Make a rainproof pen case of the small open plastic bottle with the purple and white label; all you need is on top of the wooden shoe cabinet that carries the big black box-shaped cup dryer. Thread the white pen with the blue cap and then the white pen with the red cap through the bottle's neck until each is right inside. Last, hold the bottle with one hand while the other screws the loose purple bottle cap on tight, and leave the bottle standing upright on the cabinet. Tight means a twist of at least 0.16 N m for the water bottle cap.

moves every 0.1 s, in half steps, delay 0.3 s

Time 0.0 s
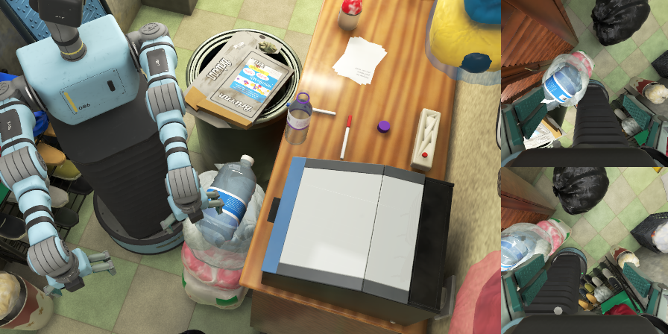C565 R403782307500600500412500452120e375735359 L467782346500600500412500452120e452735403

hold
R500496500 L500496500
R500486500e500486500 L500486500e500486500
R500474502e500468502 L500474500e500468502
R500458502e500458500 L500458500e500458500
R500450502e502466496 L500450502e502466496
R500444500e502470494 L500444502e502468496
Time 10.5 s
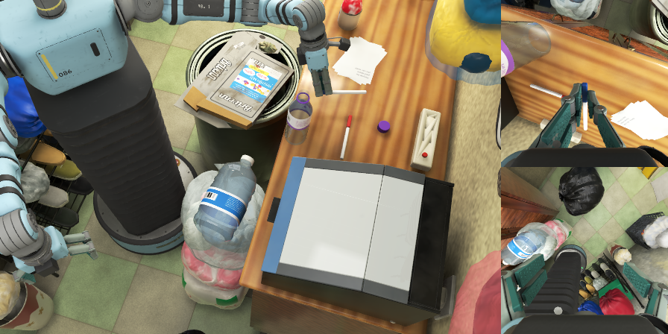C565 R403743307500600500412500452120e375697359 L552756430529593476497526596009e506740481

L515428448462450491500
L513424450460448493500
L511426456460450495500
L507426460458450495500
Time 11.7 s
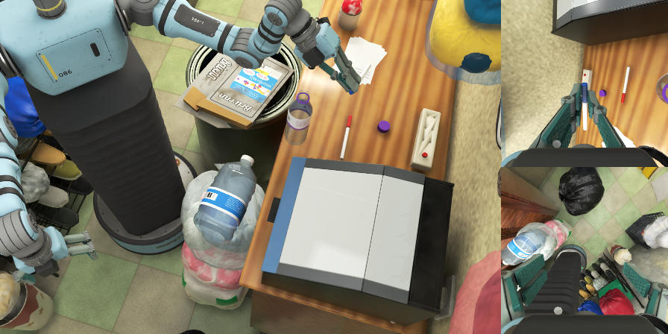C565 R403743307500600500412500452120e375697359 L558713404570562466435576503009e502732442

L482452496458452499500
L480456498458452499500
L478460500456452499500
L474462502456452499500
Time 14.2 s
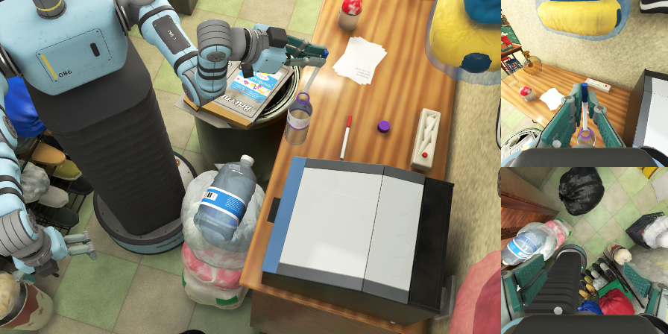C565 R403743307500600500412500452120e375697359 L536692403588544519519504402009e475723409

L490552500500500502500
L488558500
L488562500
L488564500
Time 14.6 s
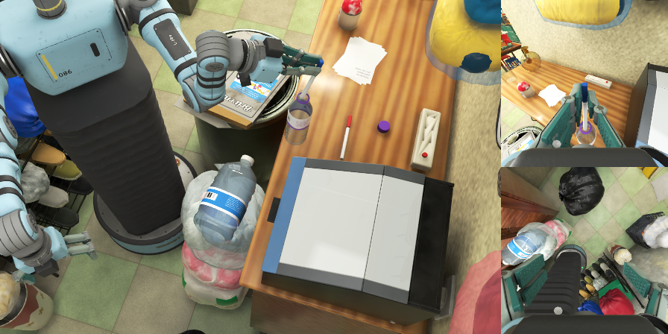C565 R403743307500600500412500452120e375697359 L534700403588544519520504402009e474730409

L488554500
L490542500
L496522500
hold
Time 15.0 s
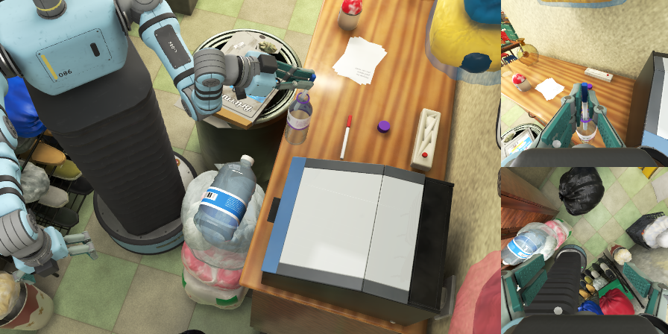C565 R403743307500600500412500452120e375697359 L532713403587545519519504402009e472742410

hold
hold
L498498500500500500516
hold
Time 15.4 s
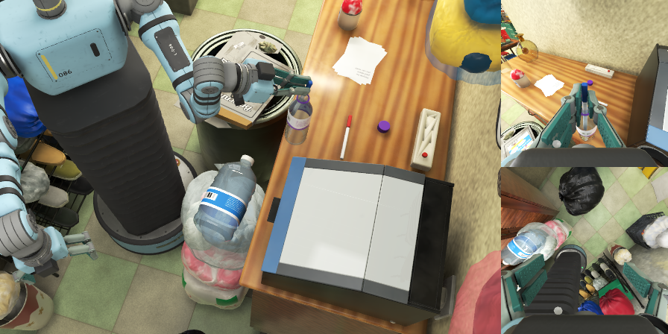C565 R403743307500600500412500452120e375697359 L531717403587545519520504402009e470747411

hold
L500500500
hold
hold
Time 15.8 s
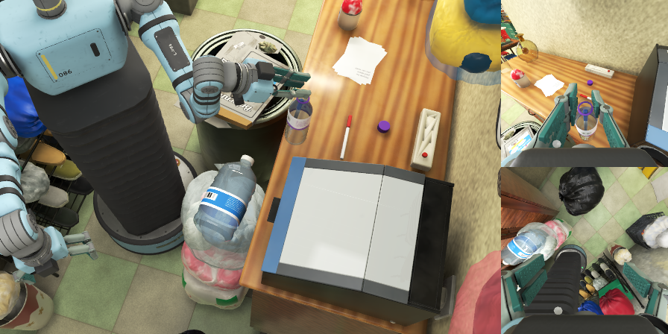C565 R403743307500600500412500452120e375697359 L531717403587545519520504402025e470747411

L490494498
L480486496498498500500
L486472492490492498500
L506462488482484498500
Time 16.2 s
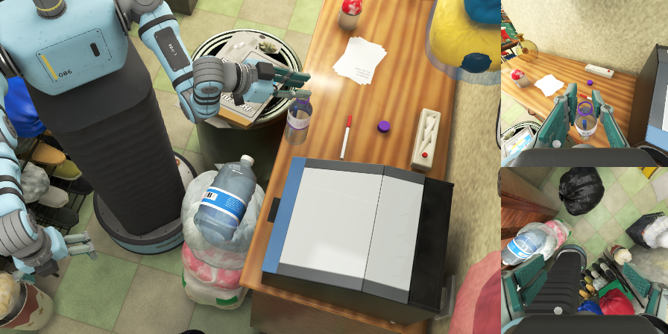C565 R403743307500600500412500452120e375697359 L531717403587545519520504402025e470747411

L550460491470478500500
L590472501458472503500
L614502518452472511500
L620530530450476519500
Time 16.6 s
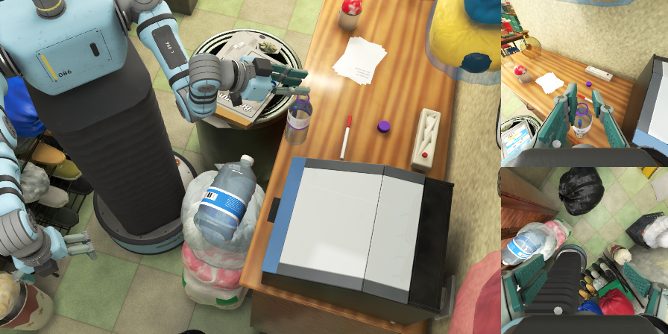C565 R403743307500600500412500452120e375697359 L530711401586546522528495404025e469741408

L605556538450478525500
L587574541448478531500
L565584539450478533500
L551592537452478533500
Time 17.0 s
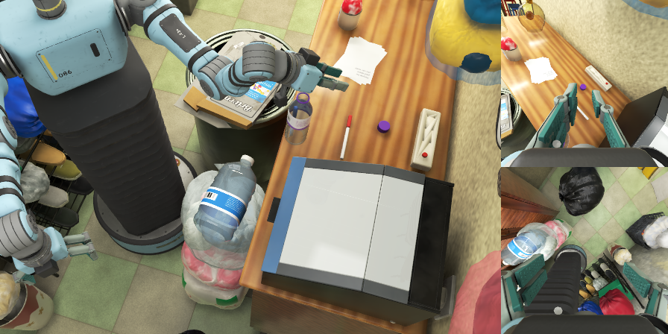C565 R404743307500600500412500452120e375697359 L553713404575562523550470419025e484727416

L540600533453474535500
L528602528455472535500
L518604522459468535500
L508602516466468534500
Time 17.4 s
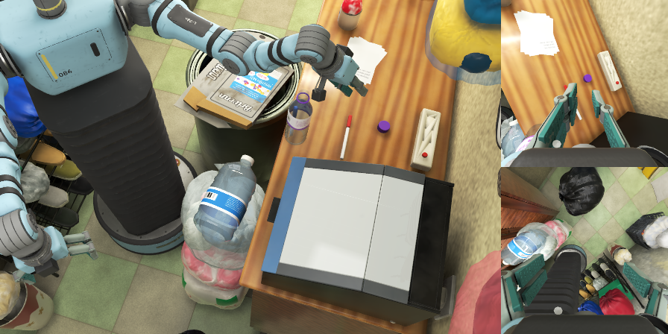C565 R403743307500600500412500452120e375697359 L567732412554584510571461442025e497722430

L500578510476474524500
L498550506484482516500
L496524502
hold
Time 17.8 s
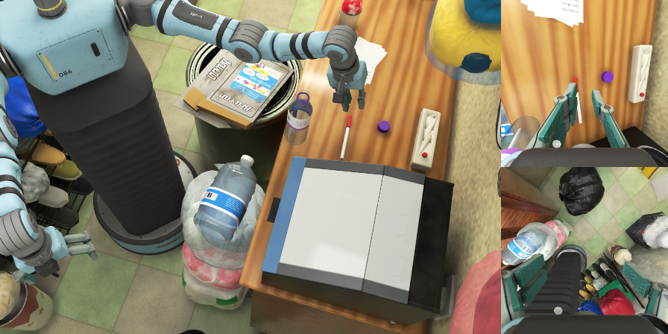C565 R404743307500600500412500452120e375697359 L570753416531595496590469470025e502723441

L498500500500500500500
hold
hold
L502510500
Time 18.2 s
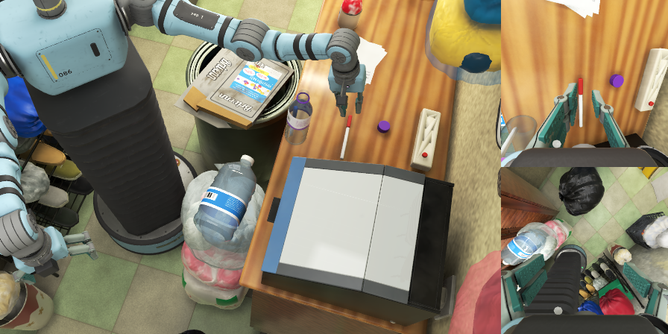C565 R403743307500600500412500452120e375697359 L569758416527596493593472476025e503725443

L502520500
L504534500
L504542500498502500500
L506540498
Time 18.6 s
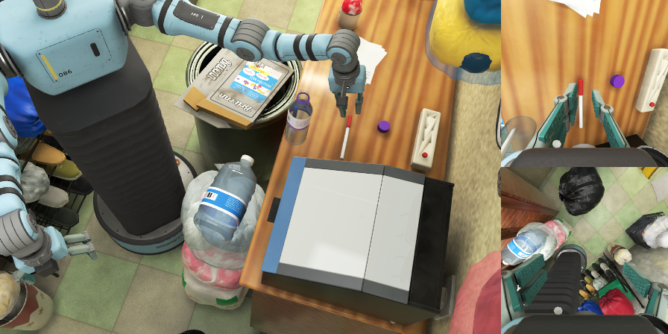C565 R403743307500600500412500452120e375697359 L570759416527596493593473476025e503725443

L504532500
L502524500
L502516500
hold
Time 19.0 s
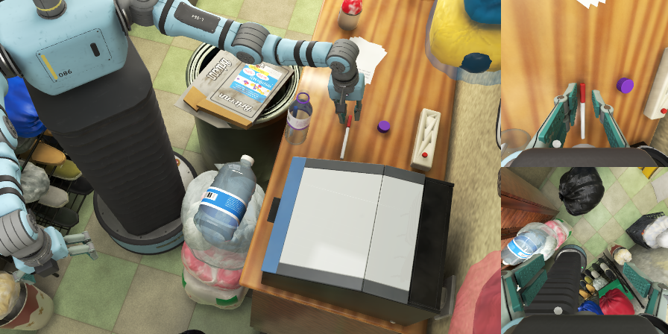C565 R403743307500600500412500452120e375697359 L571767416526596493593473475025e503729444

hold
hold
L500502500500500500493
L500504500
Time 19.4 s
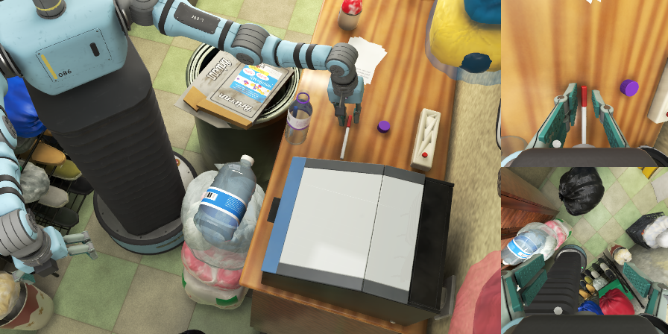C565 R403743307500600500412500452120e375697359 L571770416527596493593472475025e503731445

hold
hold
hold
L502502500500500500482
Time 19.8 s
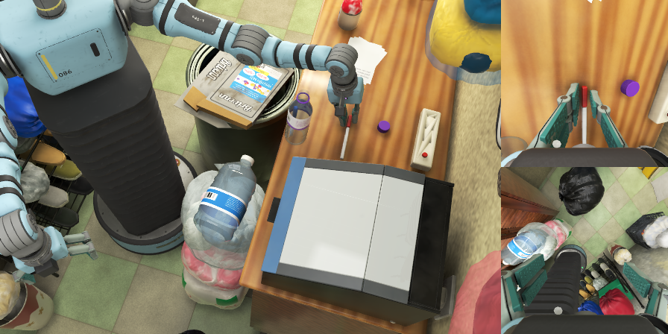C565 R403743307500600500412500452120e375697359 L571770416527596493593472475018e503732445

hold
hold
hold
hold
hold
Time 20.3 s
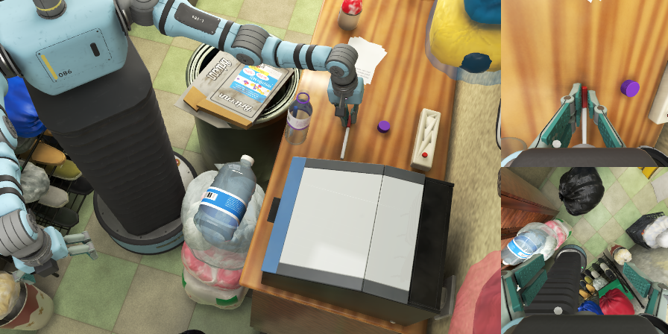C565 R403743307500600500412500452120e375697359 L571771416527596493593472475010e503731445

L498490500
L498476502502500498500
L500448504506502494500
L502422504514506486500
L502398502526512476500
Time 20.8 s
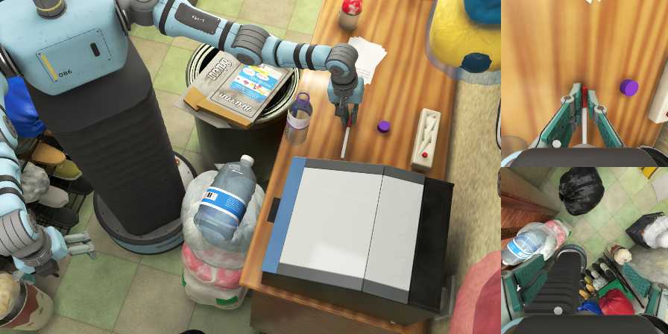C565 R403743307500600500412500452120e375697359 L571769416527596493593472475010e503731445

L498384496536516469500
L490376488544518467500
L478376478548516467500
L464376467553516465500
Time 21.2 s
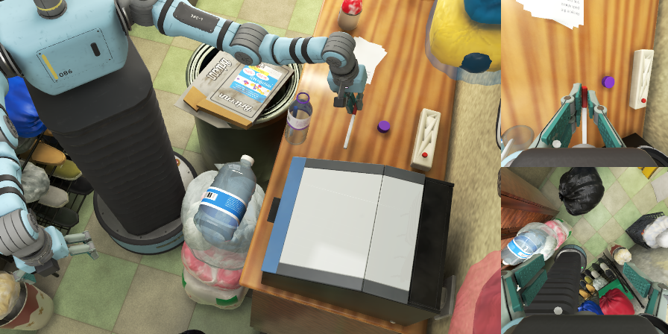C565 R404743307500600500412500452120e375697359 L572752417539592503587464465010e502727441

L455380463553514465500
L445384461553512465500
L437384461553510465500
L429390461553508465500
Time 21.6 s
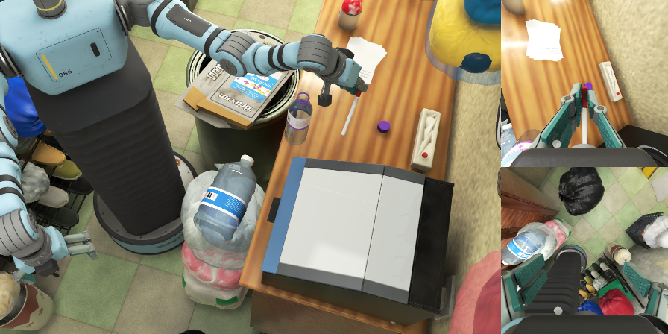C565 R403743307500600500412500452120e375697359 L566726412561575524572461442010e495721429

L421396463555506465500
L412408469555506465500
L410422475555504465500
L412444489552500467500
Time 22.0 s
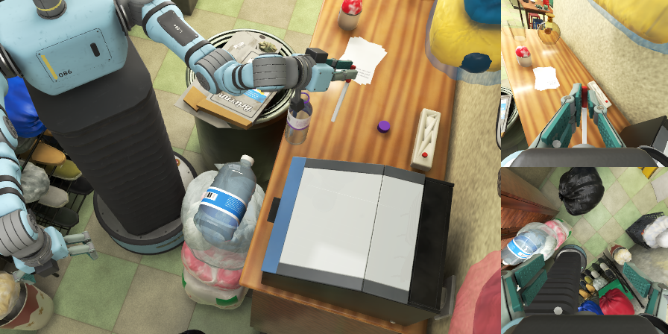C565 R403743307500600500412500452120e375697359 L553703404579546541557469424010e483719415

L422466503548496471500
L440490511538496479500
L462510513526494486500
L484516510514494492500
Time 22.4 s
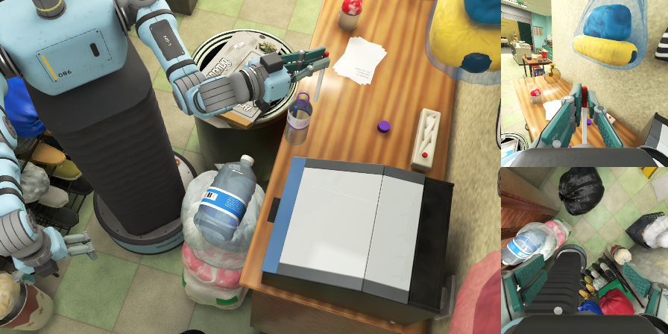C565 R403743307500600500412500452120e375697359 L535689400588511547548487413010e469728406

L496512504
hold
L500502500
hold
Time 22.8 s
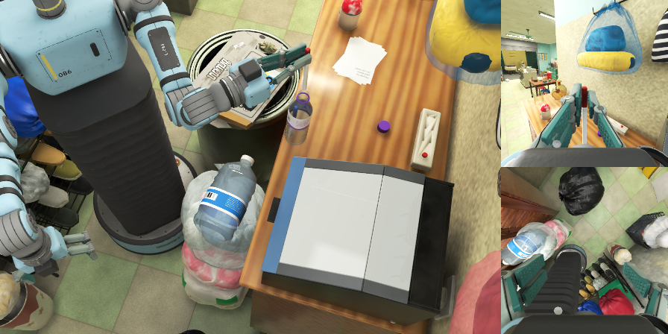C565 R403743307500600500412500452120e375697359 L528690402587495550550496413010e462741405

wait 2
L500506500
L500512500
L500520500
L500528500
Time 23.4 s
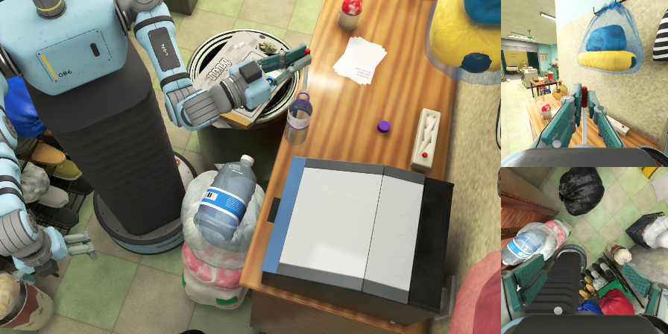C565 R403743307500600500412500452120e375697359 L528690402586495550550496413010e462741405

L502538500
L504546500
L504556500
L504562500
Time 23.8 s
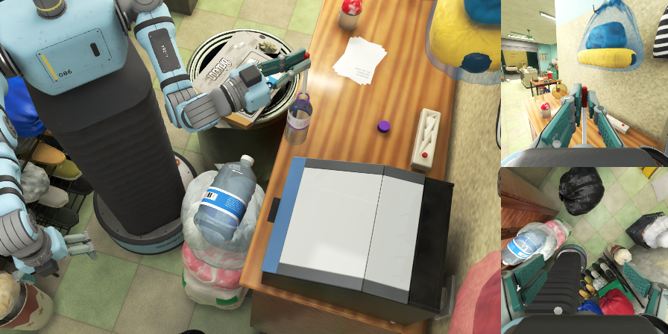C565 R403743307500600500412500452120e375697359 L528694402587495550550496413010e462745406

L504566500
L504566502
L504558502
L504544500
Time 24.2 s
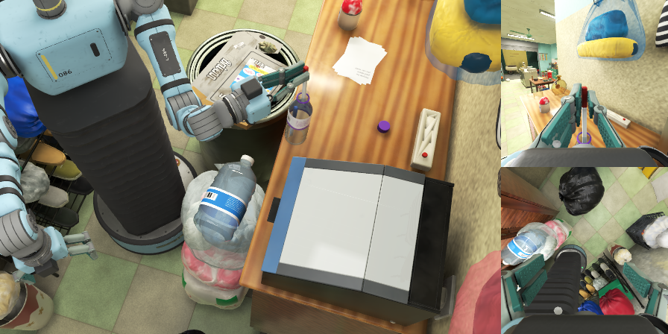C565 R403743307500600500412500452120e375697359 L529706401586494550550496413010e460753409

L502522500
hold
hold
L498500500
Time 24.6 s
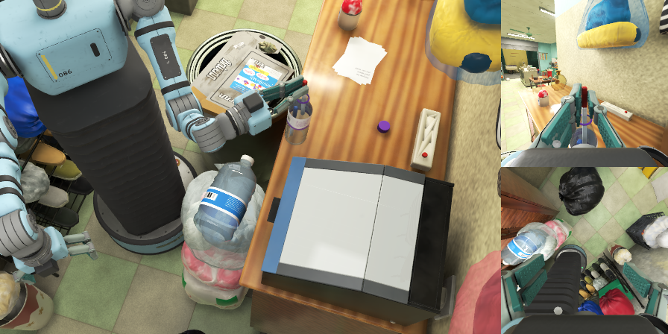C565 R403743307500600500412500452120e375697359 L530718402586494550550496413010e459761413

L498500500500500500515
hold
hold
hold
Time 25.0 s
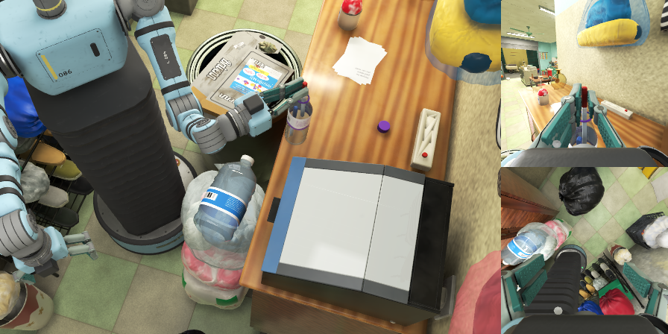C565 R403743307500600500412500452120e375697359 L530718402586495550550496413010e459761413

hold
hold
L490494496
L482486492500500502500
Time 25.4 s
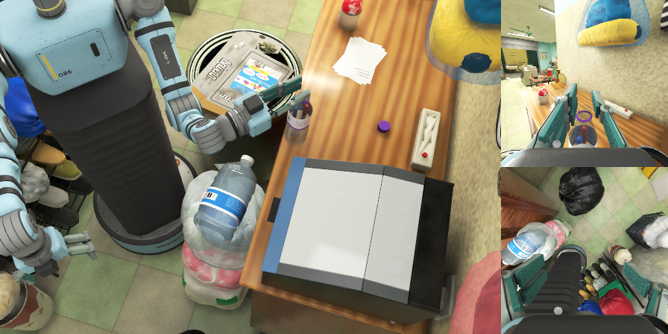C565 R403743307500600500412500452120e375697359 L530718402586495550550496413025e459761413

L488474498496502510500
L506460510492504518521
L544452529494508530500
L581456543497516540500
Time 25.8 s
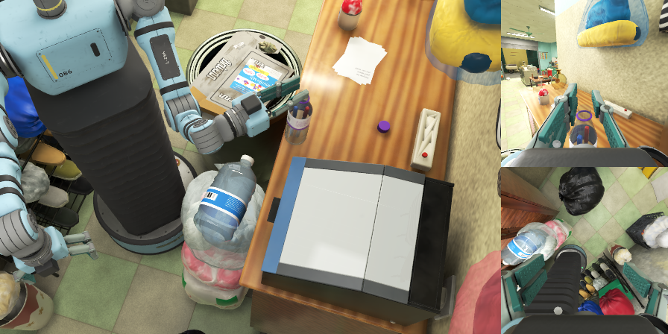C565 R403743307500600500412500452120e375697359 L528717401586495550550497413025e458760412

L609468546503526544500
L623482544509534542500
L625502540513538538500
L623520538515542536500
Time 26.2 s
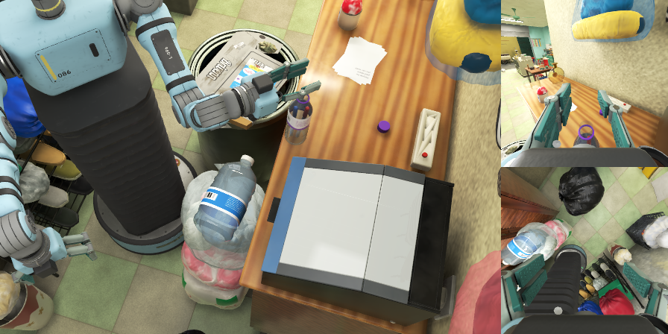C565 R403743307500600500412500452120e375697359 L536709405588515545545503411046e468749411

L615544536516544532500
L604564534514544530500
L592586525508542526500
L580604517502538524500
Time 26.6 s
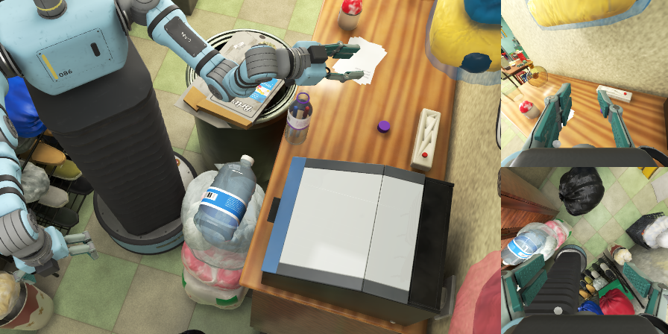C565 R404743307500600500412500452120e375697359 L562709414589538526519521404046e490737424

L562618503496534522500
L544622489492530518500
L524622474490526514500
L510616466488520510500
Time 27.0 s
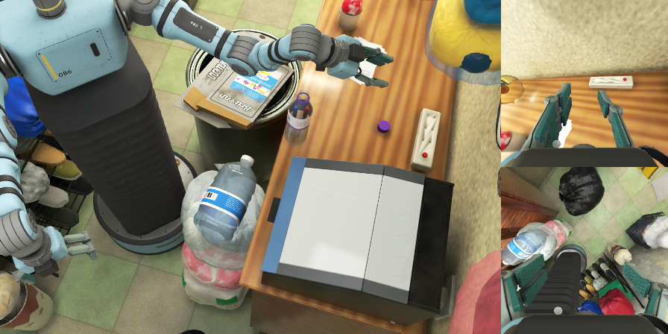C565 R403743307500600500412500452120e375697359 L582726419584554505487528405046e501738443

L500588470490514506500
L498558480494510504500
L496530490
hold
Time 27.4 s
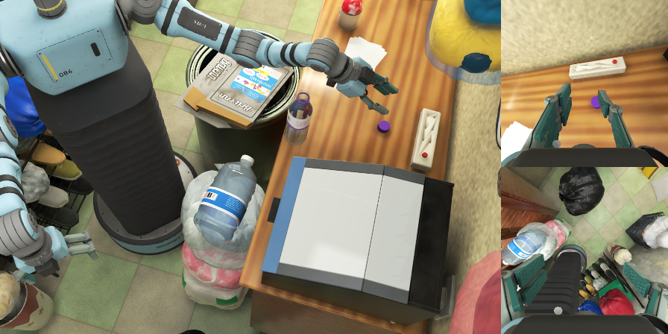C565 R404743307500600500412500452120e375697359 L589751414577562487468520407046e502745452

hold
L500500500
hold
L500502500
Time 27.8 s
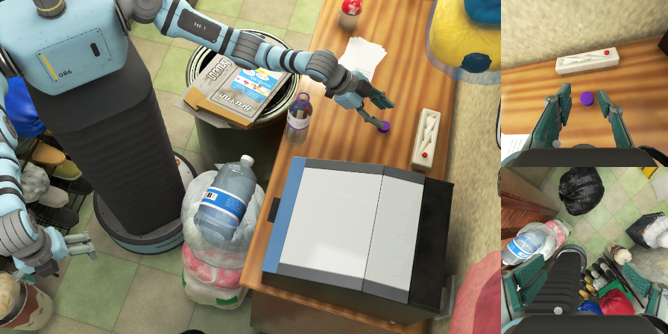C565 R403743307500600500412500452120e375697359 L589758412576563483464518408046e501748454

L506514498
L510528496
L514540496
L516544496
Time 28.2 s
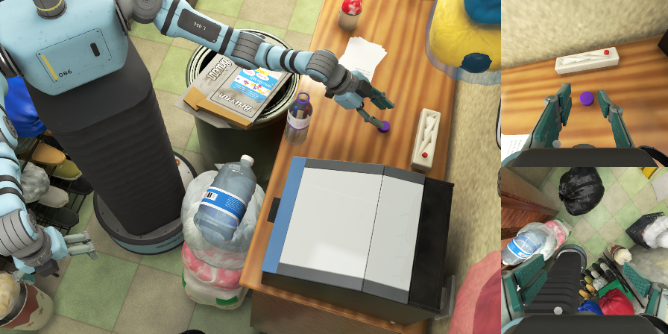C565 R403743307500600500412500452120e375697359 L589759412575563482464517408046e502748454

L514538496
L508526498
L502510500
hold
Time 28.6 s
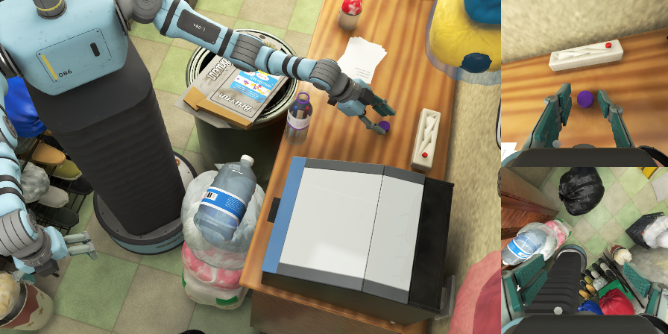C565 R403743307500600500412500452120e375697359 L592767411575563482464517408046e501749453

hold
L500500500500500500460
L500500500500500500460
L500500500500500500460
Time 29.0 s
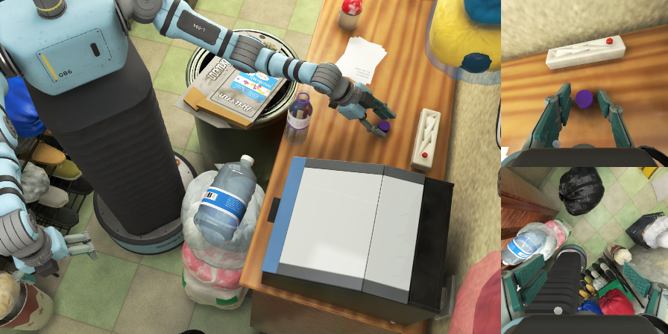C565 R403743307500600500412500452120e375697359 L593769410575563482464517408046e501749452

L500500500500500500463
hold
hold
hold
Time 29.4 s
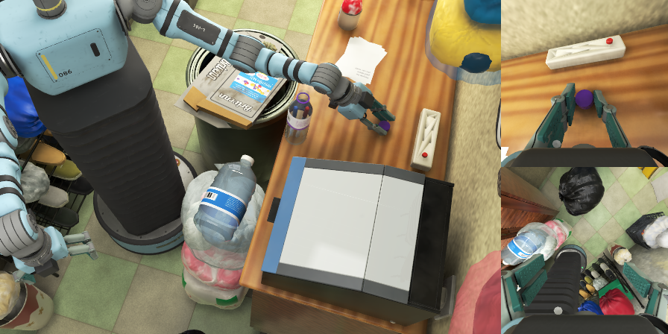C565 R403743307500600500412500452120e375697359 L593769410575563482464517408031e501749452

hold
L496490500
L490476500498500502500
L472452498494504508500
L454430495492510514500
L434412491490518518500
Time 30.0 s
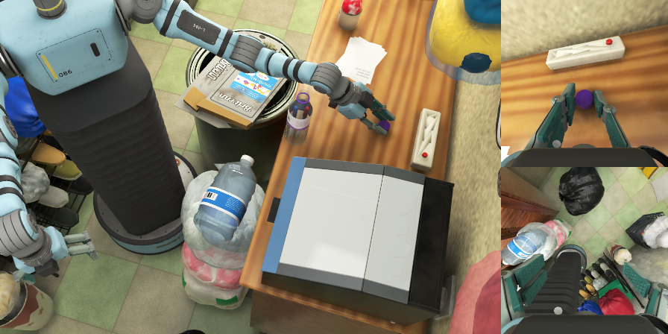C565 R403743307500600500412500452120e375697359 L592768410575563482464517408031e501749452

L420398487486526520500
L416392487488532514500
L414388491492536506500
L412390495496540496500
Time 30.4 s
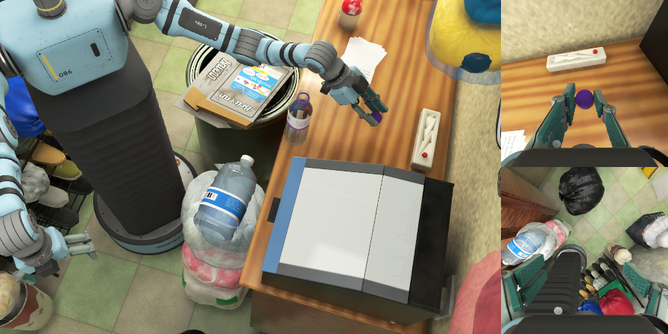C565 R403743307500600500412500452120e375697359 L581753409568568472455508411031e502747456

L410396497498542490500
L402404497500546486500
L392418496504548484500
L388442492506548486500
